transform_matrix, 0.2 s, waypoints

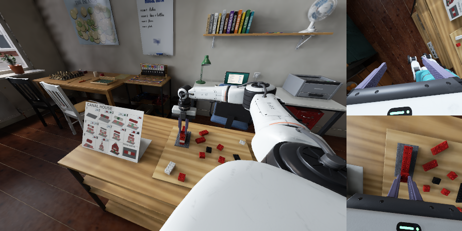R 442 -526 121, 0 0 -100, -89 -45 0, 25. L 358 257 494, 0 0 -100, 0 -100 0, 128. Base. Head -49 33. Camera 128 -67 598, 55 -64 -55, -76 -65 0
right matrix: 0.454 -0.891 0.000 0.442 -0.891 -0.454 -0.001 -0.526 0.001 0.000 -1.000 0.121; gripper: 0.025
left matrix: 1.000 0.002 0.001 0.358 0.002 -1.000 0.000 0.257 0.001 0.000 -1.000 0.494; gripper: 0.128
base: 0.000 0.000 0.000
head: -0.861 0.578

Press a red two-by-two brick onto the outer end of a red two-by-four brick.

right matrix: 0.452 -0.892 0.000 0.441 -0.892 -0.452 -0.001 -0.526 0.001 0.000 -1.000 0.118; gripper: 0.000
head: -0.859 0.577
